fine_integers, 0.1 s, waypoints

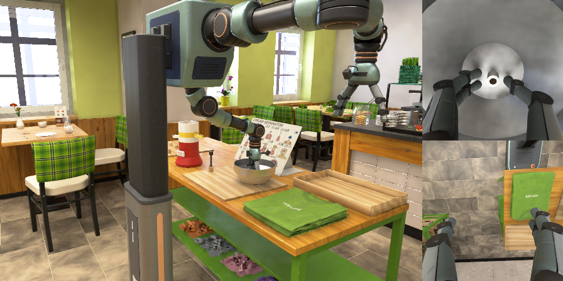R 393 -431 439, 0 0 -100, 0 100 0, 126, tips 0 -75 146, 12 74 147, -12 74 147. L 534 209 44, 0 0 -100, -36 -93 0, 38, tips 0 28 145, 12 -27 147, -12 -27 146. Base. Camera -482 -1002 562, 52 83 -21, 85 -53 0
39254,-43098,43939,4,-31382,-19,12610,0,-7489,14558,1152,7363,14674,-1151,7363,14674,53412,20892,4351,30866,-5715,-41,3758,0,2789,14518,1152,-2669,14659,-1151,-2690,14609,0,0,0

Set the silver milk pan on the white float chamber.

39206,-43071,43962,5,-31395,-8,12610,0,-7487,14559,1151,7360,14675,-1152,7360,14675,53321,20871,4436,30903,-5664,133,3653,0,2715,14503,1152,-2762,14647,-1151,-2699,14603,36,-15,1
